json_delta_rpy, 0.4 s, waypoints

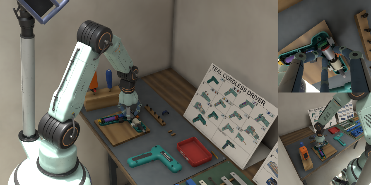R 364 169 38, 1 1 -100, 48 -87 0, 31, tips 0 -17 146, 31 17 147, -15 9 147. Base. Camera -339 -1124 1263, 41 69 -59, 86 -51 0

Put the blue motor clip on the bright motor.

{"arm": {"position": {"x": 3.5, "y": -1.1, "z": 13.5}, "rotation": {"roll": -0.4, "pitch": 0.0, "yaw": 0.0}, "grip": 0.21, "thumb": {"thumb_x": 0.0, "thumb_y": -0.2, "thumb_z": 0.2}, "index": {"index_x": 0.4, "index_y": -0.2, "index_z": 0.4}, "middle": {"middle_x": 0.1, "middle_y": -0.2, "middle_z": 0.0}}, "base": {"forward": 0.0, "left": 0.1, "turn_left": 0.0}}
